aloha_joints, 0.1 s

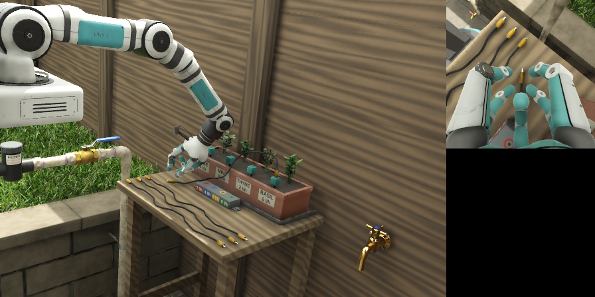R joints -3 85 51 28 68 1, 639 142 852, -35 41 -84, 89 -14 -44, 34, tips 0 -37 147, 35 -12 147, 11 14 147, 13 -17 93, -18 -6 147. Torso joints 865. Camera -270 -1042 1432, 65 69 -31, 75 -66 10
[-0.057, 1.480, 0.883, 0.482, 1.194, 0.021, 0.22, 0.000, -0.037, 0.147, 0.035, -0.012, 0.147, 0.011, 0.014, 0.147, 0.013, -0.017, 0.093, -0.018, -0.006, 0.147, 0.865]

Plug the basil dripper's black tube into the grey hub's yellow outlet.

[-0.049, 1.510, 0.877, 0.520, 1.153, 0.046, 0.21, 0.000, -0.036, 0.146, 0.035, -0.012, 0.147, 0.011, 0.014, 0.147, 0.013, -0.017, 0.094, -0.017, -0.005, 0.147, 0.865]
